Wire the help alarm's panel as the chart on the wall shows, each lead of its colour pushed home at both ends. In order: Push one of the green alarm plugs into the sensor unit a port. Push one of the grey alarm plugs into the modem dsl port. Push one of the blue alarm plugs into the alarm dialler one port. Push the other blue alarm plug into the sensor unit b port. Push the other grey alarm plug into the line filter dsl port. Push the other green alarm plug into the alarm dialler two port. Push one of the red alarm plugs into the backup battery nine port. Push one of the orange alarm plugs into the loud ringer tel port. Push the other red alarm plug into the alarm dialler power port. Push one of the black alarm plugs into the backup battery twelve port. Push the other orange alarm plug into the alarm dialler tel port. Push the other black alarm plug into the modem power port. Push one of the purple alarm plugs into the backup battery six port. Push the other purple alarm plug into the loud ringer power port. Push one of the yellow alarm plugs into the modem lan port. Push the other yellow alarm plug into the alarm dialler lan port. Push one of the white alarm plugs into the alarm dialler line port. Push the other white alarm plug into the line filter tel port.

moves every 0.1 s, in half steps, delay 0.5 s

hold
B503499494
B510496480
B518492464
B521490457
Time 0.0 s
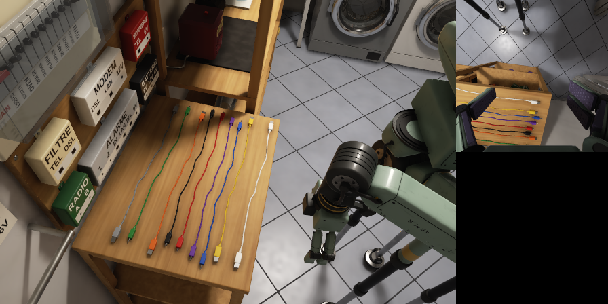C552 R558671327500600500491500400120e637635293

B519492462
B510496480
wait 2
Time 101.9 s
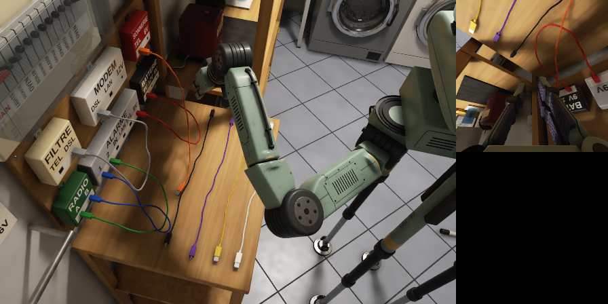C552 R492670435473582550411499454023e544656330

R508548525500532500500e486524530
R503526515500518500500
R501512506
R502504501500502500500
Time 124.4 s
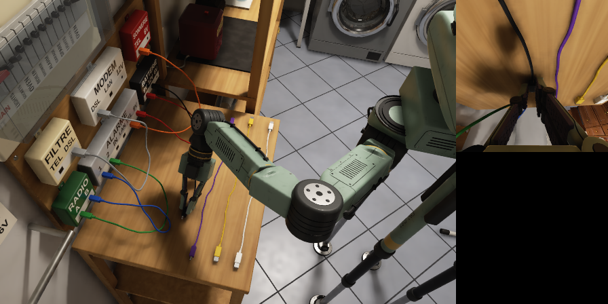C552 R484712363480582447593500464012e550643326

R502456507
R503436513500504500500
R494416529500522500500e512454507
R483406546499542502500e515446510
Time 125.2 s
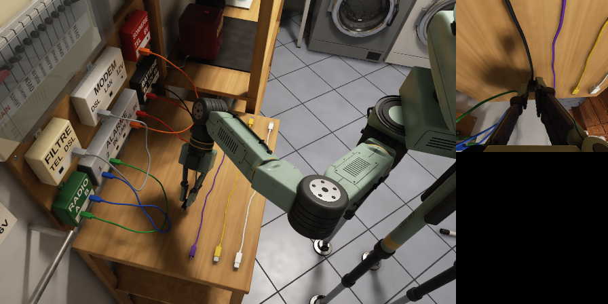C552 R484701366478582448592500461012e551640326

R467402568500562500500e489512504
R466408566500562500500
R467408568499562502500
R467406571500564503500
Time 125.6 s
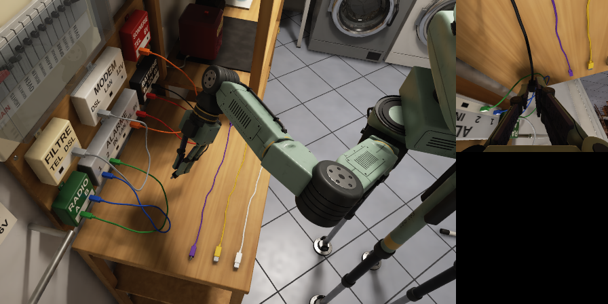C552 R479680378460582459571500430012e554631328

R465414570502562501500e480496525
R463422563500558500500e477492531
R458440554499546502500e472496537
R456460544500534503500e471502535
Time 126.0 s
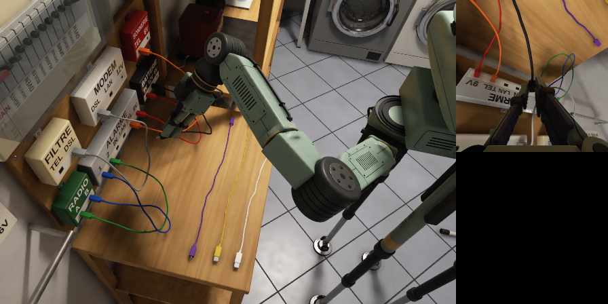C552 R472660392446582481533500406012e553630329

R460482527502518501500e474510528
R473494511e481510520
R486500504e490510510
R496500502499500502500
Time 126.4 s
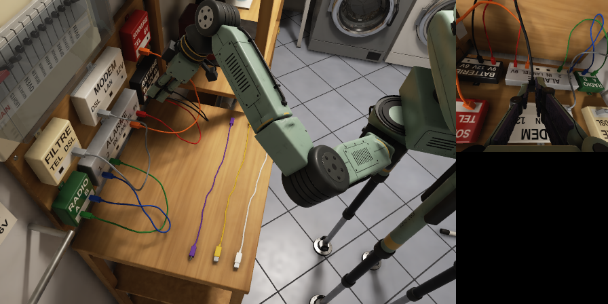C552 R465642406443582505490500400012e548628335

hold
hold
hold
hold
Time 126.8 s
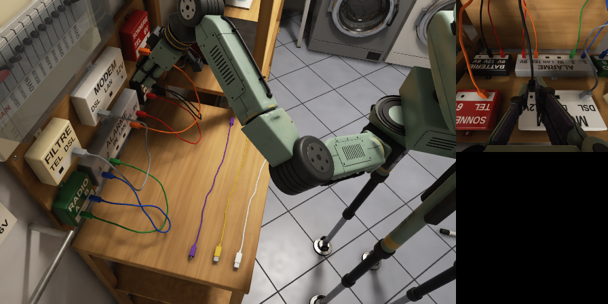C552 R457638411444582512479500402012e543629342

R492502501
R482502503
R476502506500502500500
R478500505
R481500505
R485500503
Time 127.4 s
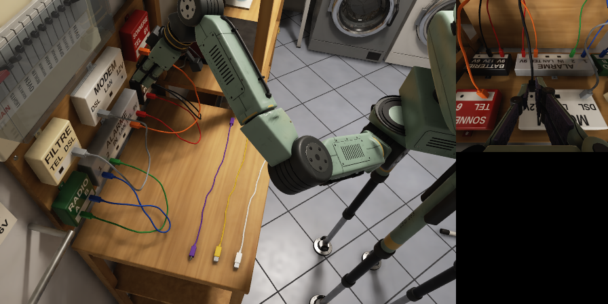C552 R457638411444582512479500402012e542630342

R487500503
R489500504
R490502502
R490504502
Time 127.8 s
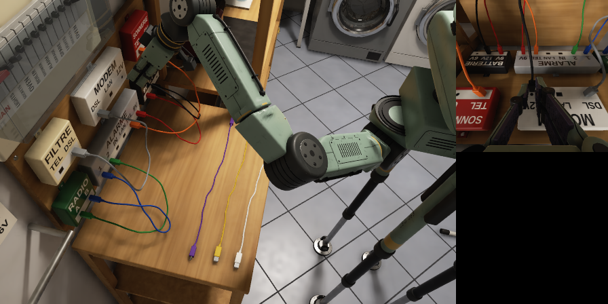C552 R453638412444582512478500402012e540630345

R489506501
R486506501
R485506503
R483506502
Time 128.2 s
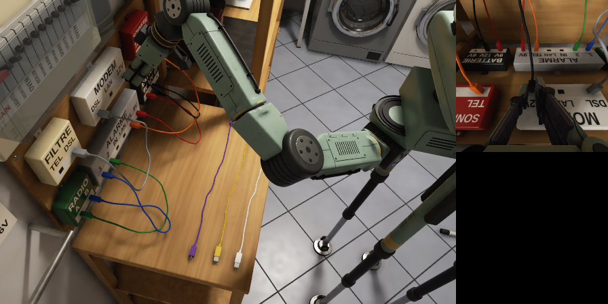C552 R450638413444582513478500402012e539630347

R482506503
R482506503
hold
hold
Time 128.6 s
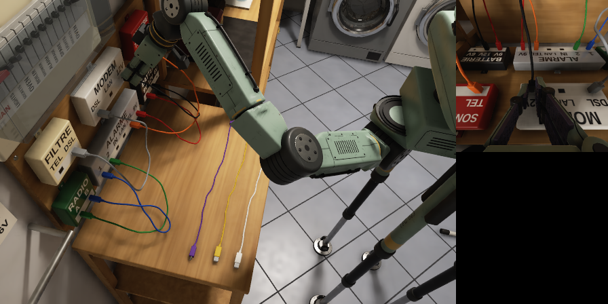C552 R449638413444582512478500402012e538630348

R492504501
R498500499502500504511
hold
hold
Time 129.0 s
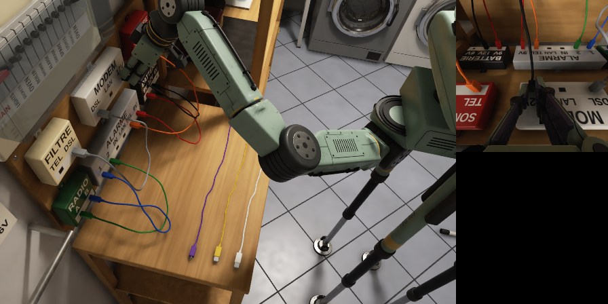C552 R448638414445583512478500402012e538630350

hold
R501498498
R507492498
R517484496e512484492
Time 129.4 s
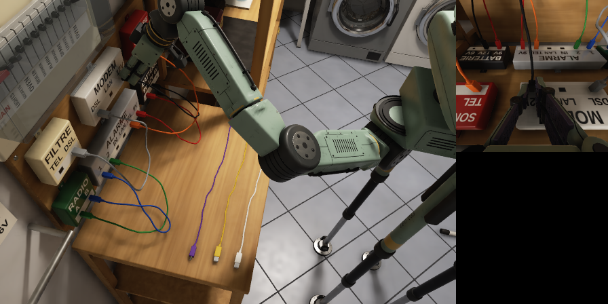C552 R448638414444582512478500402013e538630349

R538474492
R561470489500502500500
R589478496500514500500
R608494504500530497500e534514440
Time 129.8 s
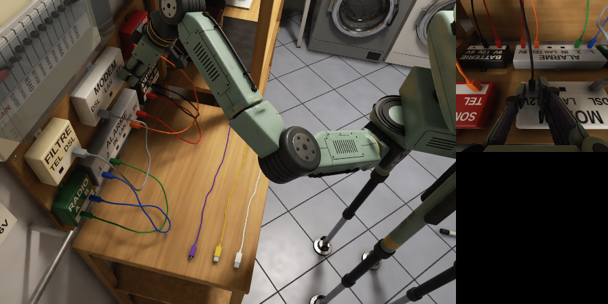C552 R448638413444582513478500402023e538631348

R609524522500546497500e526538441
R599552538498560499500e511564449
R587578546500564497500e500584459
R581590544500562497500e496592468
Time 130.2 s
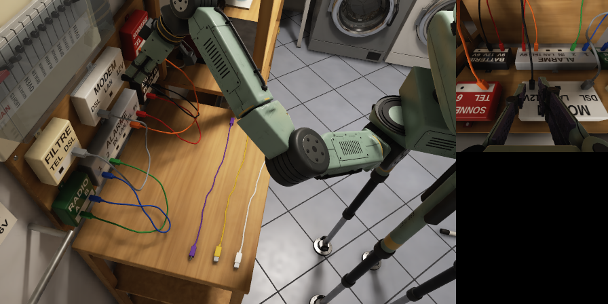C552 R456633412443581513478500403023e542628344

R579596542500560497500e495598475
R581600541501560498500e499600479
R582600539501558498500e501596486
R579598539500556497500
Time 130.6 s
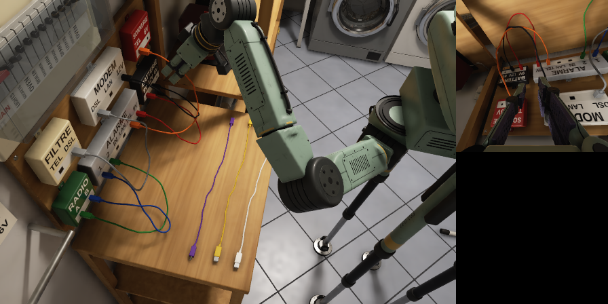C552 R478637416449581529449499414023e547635332

R571602540498556499500
R558608543498558499500e494588513
R541608544500556497500e491580524
R528606544500552497500e488574534
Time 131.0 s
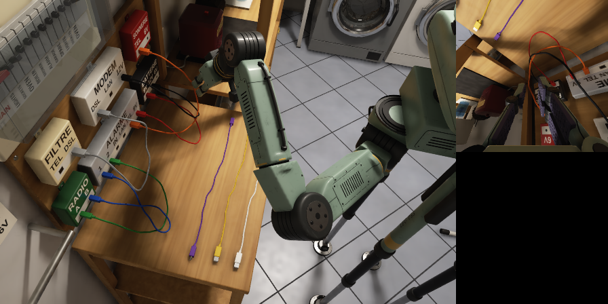C552 R495657425467582547417499444023e547655326

R519596539500544500500e491562529
R513580529500534500500
R506554518500522500500
R502532510500512500500
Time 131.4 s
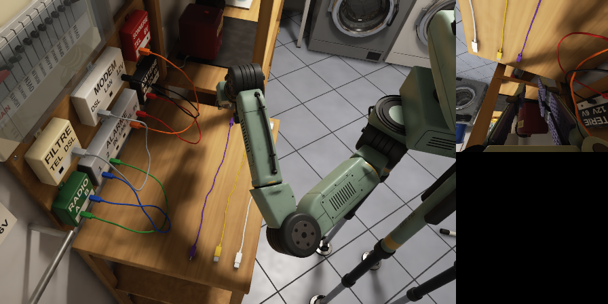C552 R510679433489582556402499482023e546675327

R502514504
hold
R500500500
hold
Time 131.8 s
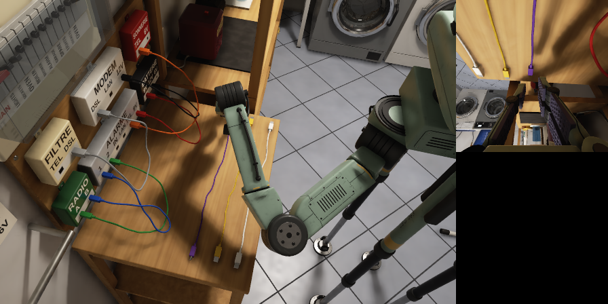C552 R514699442508582557401500514023e545688333

hold
R499512504
R501524508
R502532510
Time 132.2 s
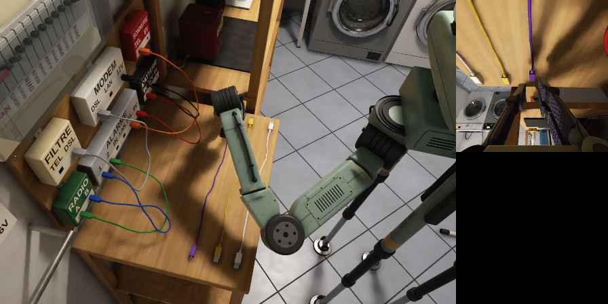C552 R515703443511582557402500519023e544691334

R502534507
R502528504
R500516503
hold
R500502500499500502477
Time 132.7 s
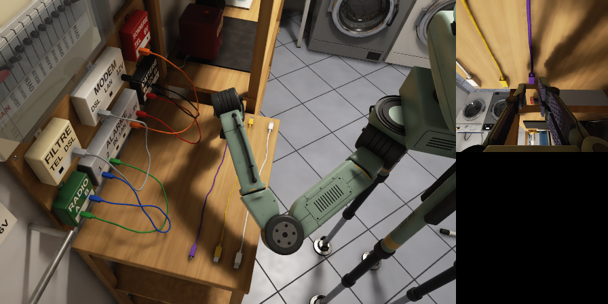C552 R515706444511582557402500519023e545692335

R500502500
hold
hold
hold
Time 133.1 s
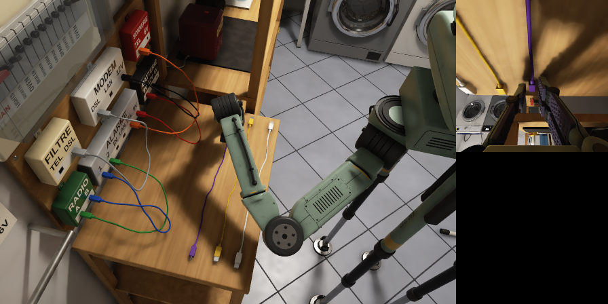C552 R515711445511582557402500519023e546696335

hold
hold
hold
R500498500
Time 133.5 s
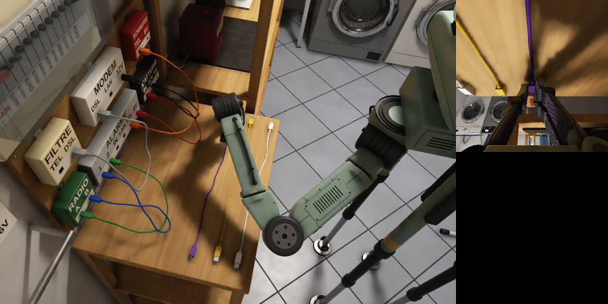C552 R515712445510582556402499519012e546696335

R500490497e498488496
R498478496500498500500e495482496
R498456493500490500500e494474495
R498440496500480500500e493464489
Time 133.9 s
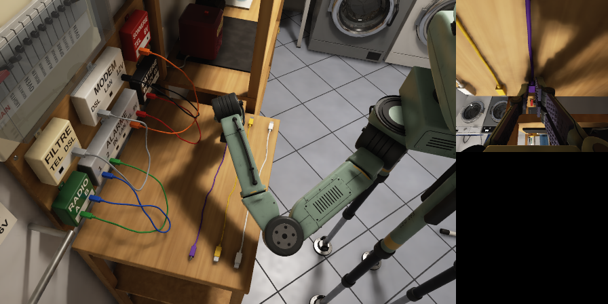C552 R515712445511582556402499519012e546696335

R496438502500464500500
R492444509501448498500
R479448513501438498500
R461450519500436500500
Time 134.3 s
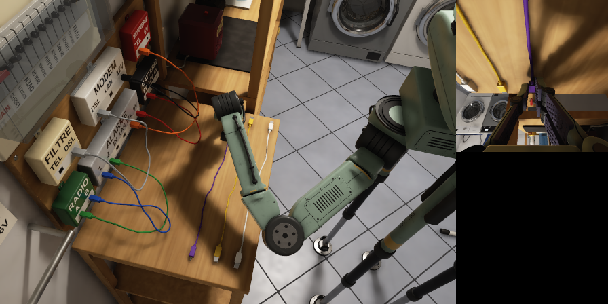C552 R515709444510582556402500518012e545694335

R441452524500436500500e467434524
R426454527502436501500e462428539
R423458527502436501500
R426462527502434501500
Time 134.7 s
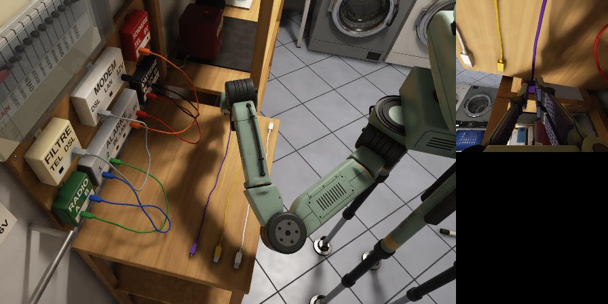C552 R513696445493582557401500488012e544686333

R428466524502434501500
R431470524499436502500e466440573
R430480522499436502500e470442577
R426488524500440500500e474452582
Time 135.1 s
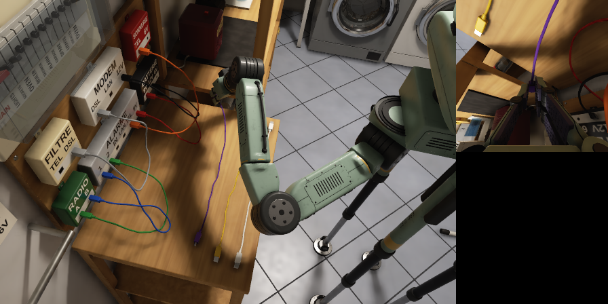C552 R500686450469582548416500445012e537672338

R424496523500454500500
R431500518499472502500
R447504511500486503500
R466504506
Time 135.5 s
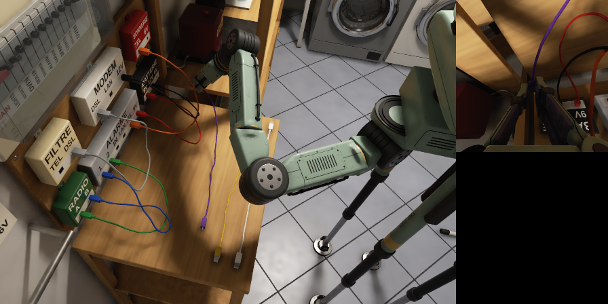C552 R486679455450582528450500413012e530660351

R484504500500498500500
R496502499
hold
hold
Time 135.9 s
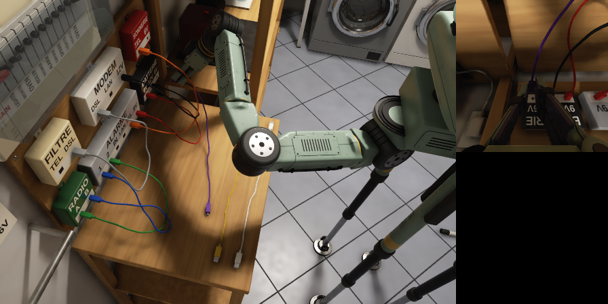C552 R470678460444582512478500402012e525653367

hold
R490502502
R482502503
R481502505
R481500505
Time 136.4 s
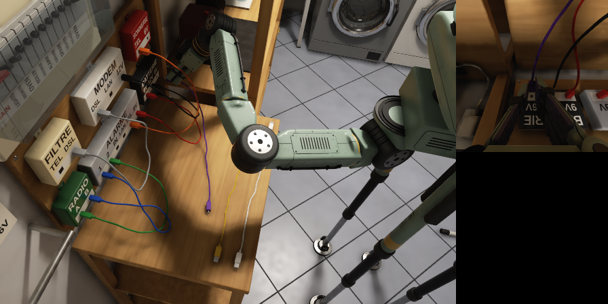C552 R468678460444582512479500402012e524653369

R483500504e500496503
R485500503e500494503
R487500503
R490500502
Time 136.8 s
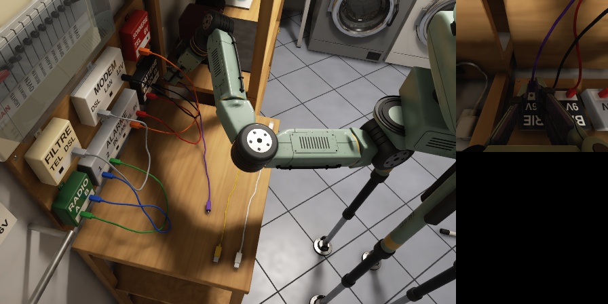C552 R465678461444582512479500402012e524653370

R490502502
R489504501
R487506503
R487506503
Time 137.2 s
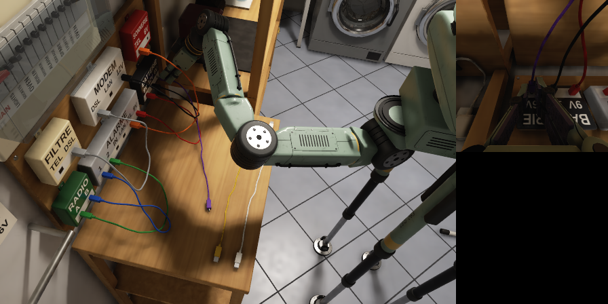C552 R462678462444582512479500402012e524653372

R485506503
R482506503
R479506503
R485506503
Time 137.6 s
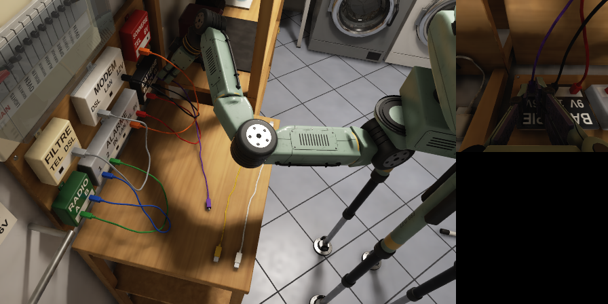C552 R461678462444582512479500402012e524653373

R485506503
hold
hold
hold
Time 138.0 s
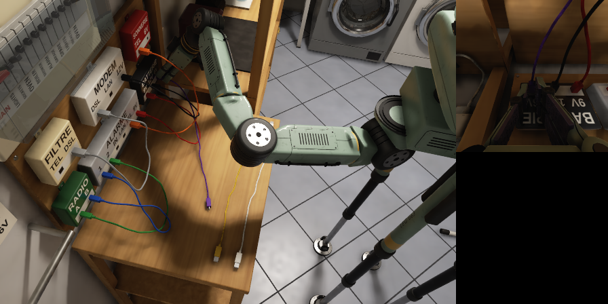C552 R459678462445582512479500402012e524653374

R492502501
R497500500502500504511
R497498500
hold
R500500500
R503500500
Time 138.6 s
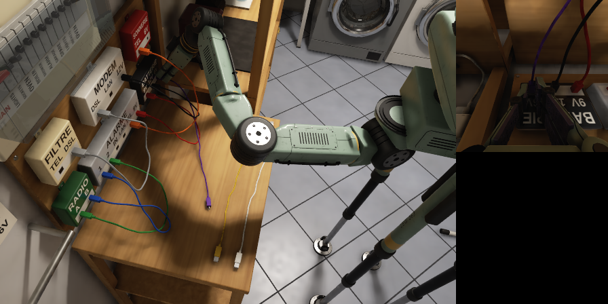C552 R459678462445583511479499402012e523653375

R508492499
R518484497
R539478491e507482479
R561476486
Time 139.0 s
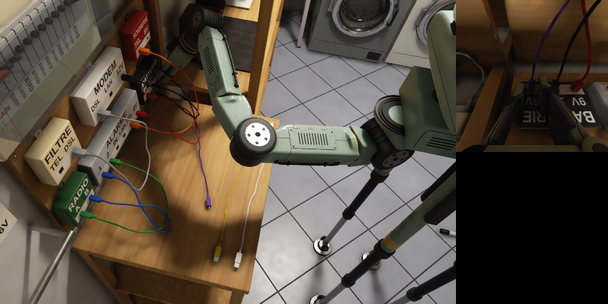C552 R459678462444582512479500402023e523653374

R589478480
R607486477e510494459
R621494473e512492461
R624498473e513486462
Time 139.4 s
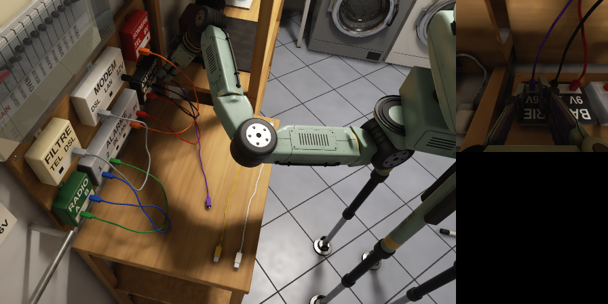C552 R461677462444582512479500402023e524652373

R628498471e521460463
R625498466498494499500e529432462
R616504448500482497500e534428466
R597512430500466497500e529448472
